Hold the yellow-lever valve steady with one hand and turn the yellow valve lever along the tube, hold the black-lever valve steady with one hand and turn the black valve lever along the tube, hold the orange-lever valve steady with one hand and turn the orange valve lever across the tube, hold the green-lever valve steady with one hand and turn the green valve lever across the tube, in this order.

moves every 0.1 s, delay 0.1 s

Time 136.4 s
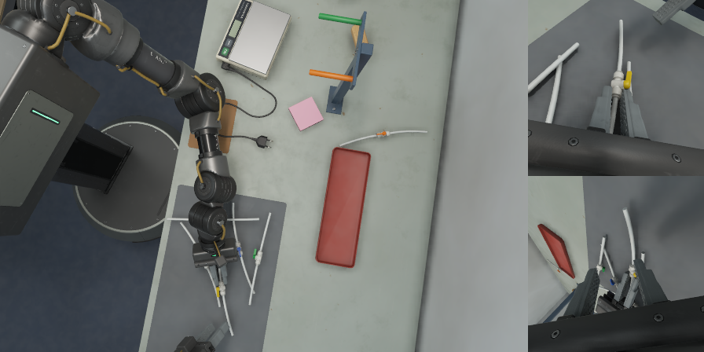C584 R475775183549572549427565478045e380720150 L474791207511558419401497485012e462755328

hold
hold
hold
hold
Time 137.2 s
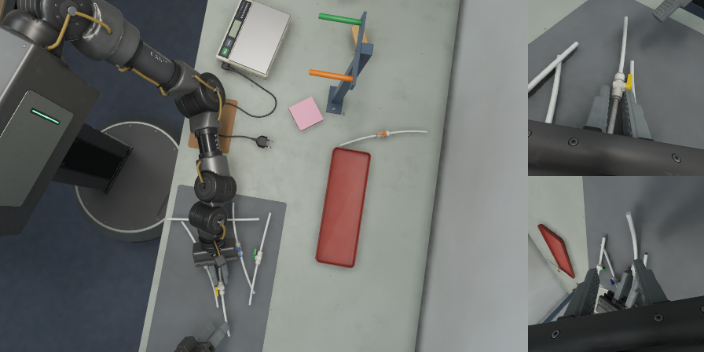C584 R475775183549572549427565478045e380720150 L474791208510558419401498486017e463755328

L499482508
L499483508
L499487506
L500493504
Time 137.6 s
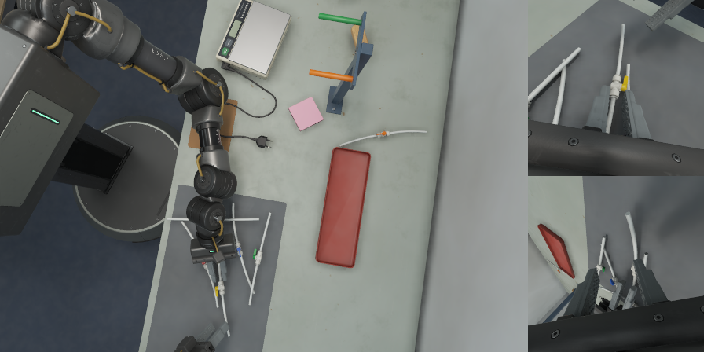C584 R475775183549572549427565478045e380720150 L473786210510558419401498486017e465754331

hold
L500499500
hold
hold
R500500501498499498460 L500500500500500500497
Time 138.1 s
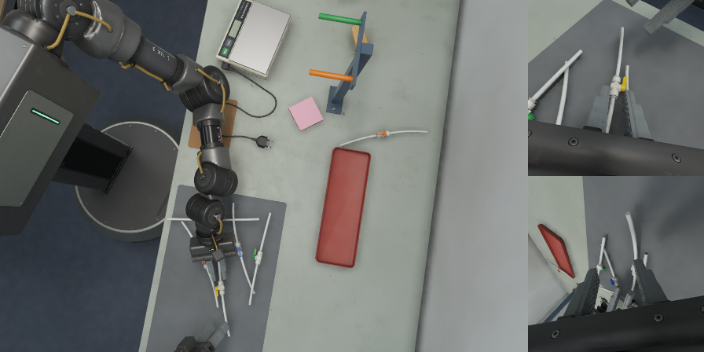C584 R475775183549572549427565478045e380720150 L473783211510558419401498486017e465754332

R499501501497498497460
R498502501494495495460 L499500501501500500500
R498502502492492492472 L499500501501500499500
R498503503489490490500 L500500501501500498500
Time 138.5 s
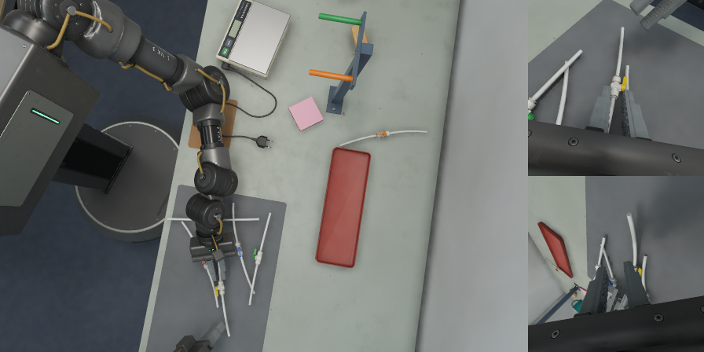C584 R474776183550572548430566473014e379720150 L473783211510558420401498486014e465754332

R497504503487489489500 L500501502501501498500
R496504503486488489500 L500501503501501498500
R496505504486488488500 L499501503501500498500
R496505505486488488500 L499501502502500498500
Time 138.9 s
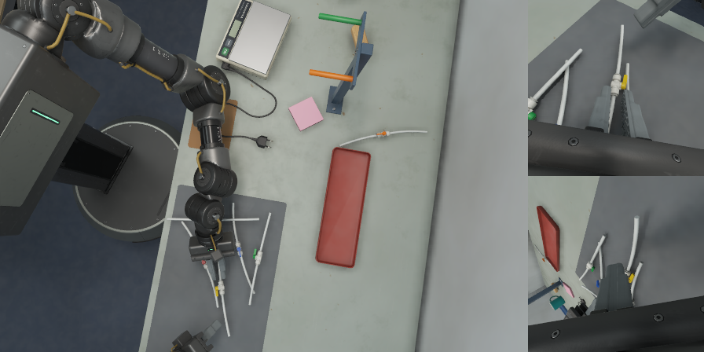C584 R473777184553573543445569452000e375721149 L473784212511559420401501487014e466754332

R495506505486488489500 L499501502
R495505505486488489500 L499501502501500498500
R495506505486488490500 L499501503501500498500
R495506505485488490500 L499501503
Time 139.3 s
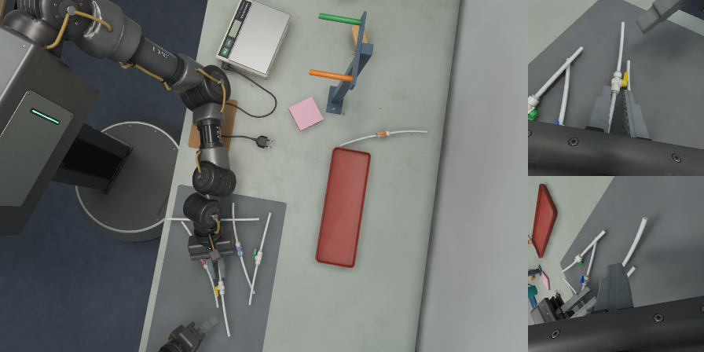C584 R472779186558572539466565432000e371722148 L473784213513560421401503487014e466754332

R495506505485488490500 L500501502501501499500
R495506505485488490500 L499501502502501498500
R496505505485488490500 L499501502
R495506505484488490500 L499501503501500498500
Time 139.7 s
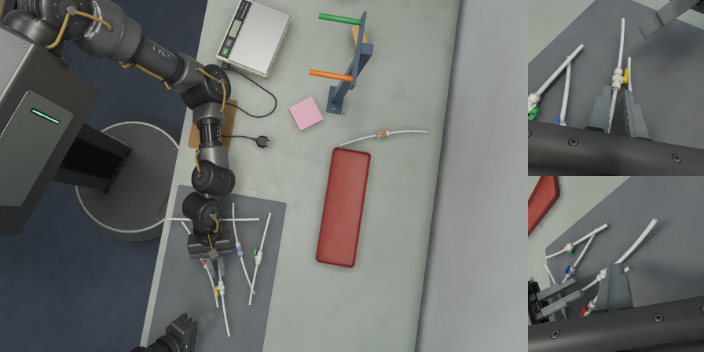C584 R470782188562571534486552416000e368723148 L473785214513562422401506487014e466753333

R495505504484489491500 L500501503501500498500
R495505504484489491500 L500501503501500498500
R496505504484489491500 L500501502501500498500
R497506504484488491500 L499502502502500498500
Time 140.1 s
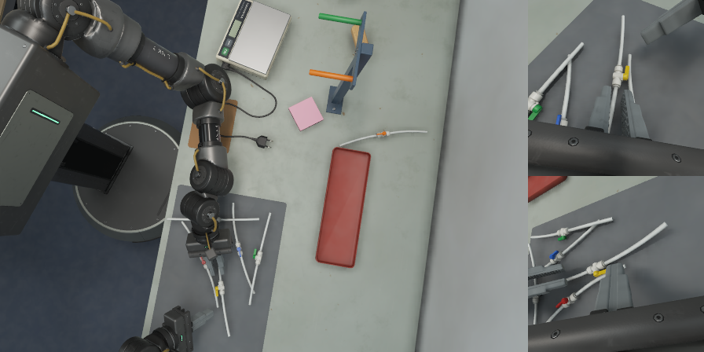C584 R468784189566570529506533406000e365724148 L472785215515562423401508488014e466753333

R497505503484489492500
R498504503485490493500 L500501501501500499500
R498503502487491494500 L500501501501501499500
R499502501490493496500
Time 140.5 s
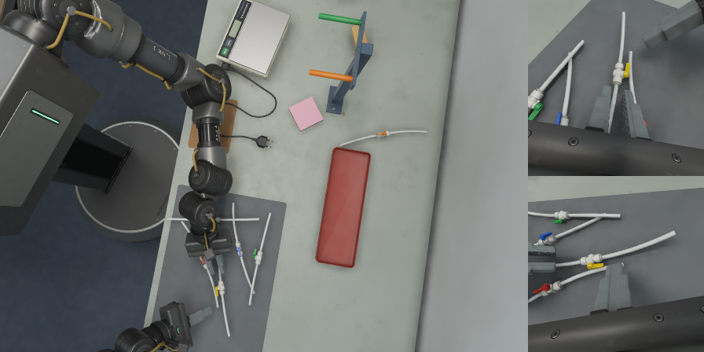C584 R467786191569568524523511403000e362725148 L472786215516564424401511488014e466753333

R499501501494496497500 L500500501500500499500
hold
hold
hold
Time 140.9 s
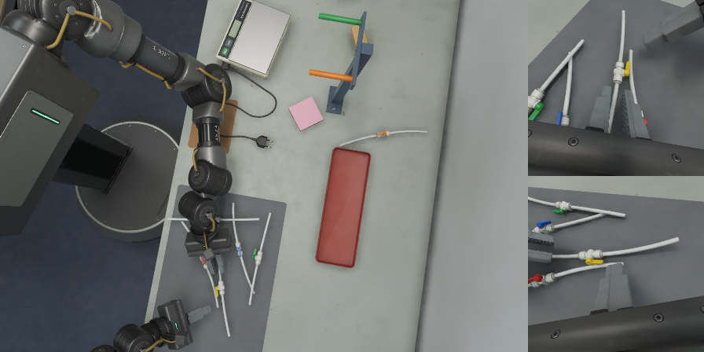C584 R466787191571567523530500405000e362726148 L472786216516564425401512489014e466753333

hold
R502504501 L500503499
R503508502 L500506498500500501500
R504511503 L500509497
R505510503e507503503 L501510496500500501500
